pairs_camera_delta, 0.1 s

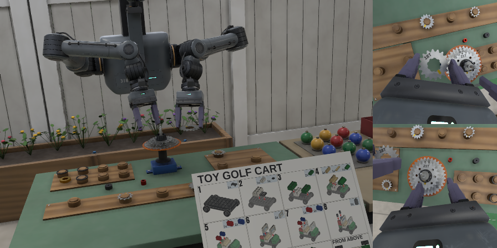R -140 -4 1490, 27 95 -18, -90 18 -41, 59. L 11 3 1454, -3 98 -21, -98 1 20, 73. Base. Camera 581, -6 -96 -28

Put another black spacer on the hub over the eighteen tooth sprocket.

R: position x=-51 y=+20 z=+1 rotation rx=+0.6 ry=+1.8 rz=+0.8 | L: position x=-36 y=-20 z=-3 rotation rx=+0.9 ry=+10.3 rz=+3.7 grip=-10 | base forward=+0 left=+0 turn_left=+0.0
